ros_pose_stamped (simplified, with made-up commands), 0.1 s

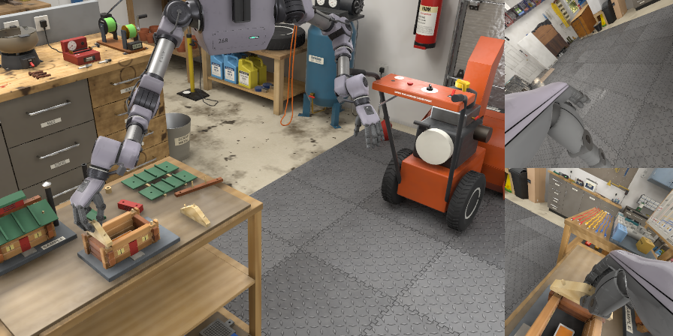R 586 -627 889, 19 9 -98, 45 -89 1, 11, tips 14 33 124, 22 60 125, 5 60 125, -12 42 56, -28 39 51. L 303 443 849, 0 0 -100, -100 0 0, 96, tips 15 12 123, 26 -105 124, 5 -106 125, -16 -106 122, -40 -102 103. Base. Camera 1870 -610 1755, -82 30 -49, 35 94 -1
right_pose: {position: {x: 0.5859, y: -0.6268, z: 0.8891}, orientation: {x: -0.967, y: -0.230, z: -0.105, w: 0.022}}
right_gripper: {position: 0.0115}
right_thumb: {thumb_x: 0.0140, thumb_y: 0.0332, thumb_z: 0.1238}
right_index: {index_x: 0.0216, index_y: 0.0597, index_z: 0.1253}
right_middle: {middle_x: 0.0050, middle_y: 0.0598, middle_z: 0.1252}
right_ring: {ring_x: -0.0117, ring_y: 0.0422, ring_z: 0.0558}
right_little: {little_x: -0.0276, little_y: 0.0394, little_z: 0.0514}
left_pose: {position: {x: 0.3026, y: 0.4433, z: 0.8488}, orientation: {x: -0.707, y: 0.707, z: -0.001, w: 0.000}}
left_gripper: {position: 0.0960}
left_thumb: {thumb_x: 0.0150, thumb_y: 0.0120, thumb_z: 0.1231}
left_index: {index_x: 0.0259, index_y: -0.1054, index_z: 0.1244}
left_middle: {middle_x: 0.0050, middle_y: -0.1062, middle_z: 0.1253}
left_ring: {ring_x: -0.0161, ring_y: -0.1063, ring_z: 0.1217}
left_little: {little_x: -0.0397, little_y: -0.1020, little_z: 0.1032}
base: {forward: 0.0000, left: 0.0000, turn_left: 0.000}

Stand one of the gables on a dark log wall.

right_pose: {position: {x: 0.5861, y: -0.6267, z: 0.8853}, orientation: {x: -0.967, y: -0.230, z: -0.108, w: 0.020}}
right_gripper: {position: 0.0001}
right_thumb: {thumb_x: 0.0195, thumb_y: 0.0707, thumb_z: 0.1049}
right_index: {index_x: 0.0196, index_y: 0.0387, index_z: 0.1162}
right_middle: {middle_x: 0.0050, middle_y: 0.0406, middle_z: 0.1151}
right_ring: {ring_x: -0.0116, ring_y: 0.0422, ring_z: 0.0557}
right_little: {little_x: -0.0273, little_y: 0.0395, little_z: 0.0513}
left_pose: {position: {x: 0.3025, y: 0.4434, z: 0.8488}, orientation: {x: -0.707, y: 0.707, z: -0.001, w: 0.000}}
